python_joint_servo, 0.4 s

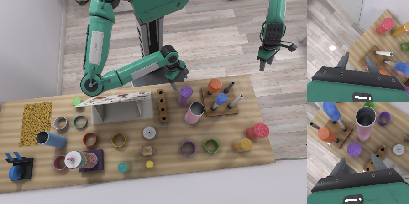R joints 61 35 -85 128 -138 84 63, 459 -52 1050, 36 19 -91, 47 -88 0, 82. L joints 40 65 -47 115 -129 82 60, 571 396 1081, 38 11 -92, 29 -96 1, 55. Torso joints 820. Base. Camera 811 -320 1975, -31 9 -95, 40 92 -4
right.servo_j([1.062, 0.608, -1.480, 2.233, -2.404, 1.465, 1.097])
right.gripper.move(0.082)
left.servo_j([0.702, 1.128, -0.816, 2.011, -2.251, 1.435, 1.041])
left.gripper.move(0.055)
torso.move(0.820)
base.move(0.000, 0.000, 0.000)

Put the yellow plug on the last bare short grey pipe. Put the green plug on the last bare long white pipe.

right.servo_j([1.073, 0.812, -1.420, 2.387, -2.317, 1.536, 1.212])
left.servo_j([0.702, 1.128, -0.815, 2.010, -2.251, 1.435, 1.040])
